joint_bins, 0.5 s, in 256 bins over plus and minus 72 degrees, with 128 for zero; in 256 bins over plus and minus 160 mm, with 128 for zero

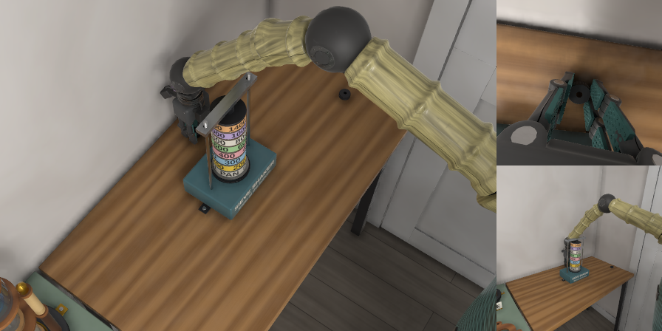R joints 114 17 -3 70 -6 -42 13, 884 -455 24, 0 -1 -100, -43 -90 0, 27. Torso joints 609. Camera 444 425 1458, 16 -49 -86, -95 -32 0

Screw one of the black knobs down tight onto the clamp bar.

133 127 127 131 128 126 128 41 128
